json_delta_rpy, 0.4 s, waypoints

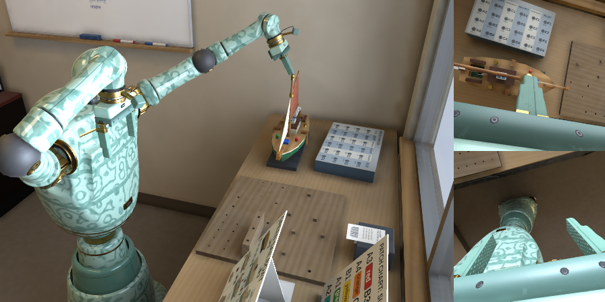R 303 -199 1279, 0 0 -100, 0 -100 0, 110. L 595 599 1237, 49 -2 -87, -1 -100 1, 0. Base. Camera 879 -1007 1800, -28 82 -50, 95 32 -1

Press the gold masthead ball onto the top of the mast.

{"right": {"position": {"x": 0.3, "y": -0.4, "z": -0.5}}, "left": {"position": {"x": -27.9, "y": -18.0, "z": 19.2}, "grip": 0.36}}
